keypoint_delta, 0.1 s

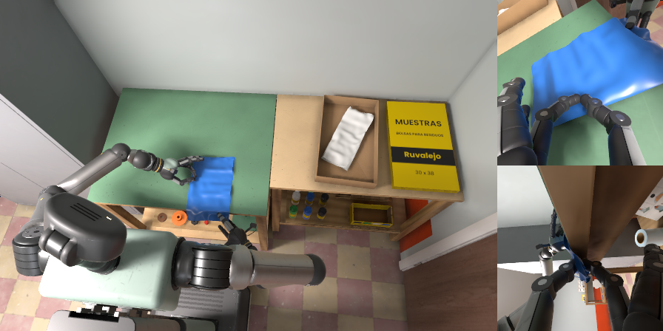R -206 1359 409, -63 0 77, 0 100 1, 0, tips 0 -9 147, 23 95 135, 0 7 149, -23 94 137. L -328 1321 581, 76 64 -7, -40 38 -83, 0, tips 0 8 144, 23 -87 141, 0 -6 146, -23 -87 141. Base. Camera 2150, -6 90 43, 100 6 0

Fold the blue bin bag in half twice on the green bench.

R501498500t500514494i500493505m500480490r500497503 L500503500t500497499i500496498m500504498r500497498 B500500500
